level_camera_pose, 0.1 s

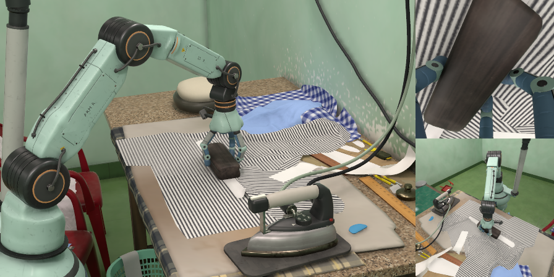R 21 776 1810, 1 100 1, 96 -1 27, 59, tips 0 -60 146, 21 16 145, -21 16 144. Camera 799, -2 37 93, 100 5 0
R505694703501600501596499527059t500500500i500500500m500500500

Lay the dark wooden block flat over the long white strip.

R505694702501600501596499527044t500516500i499490498m501491499
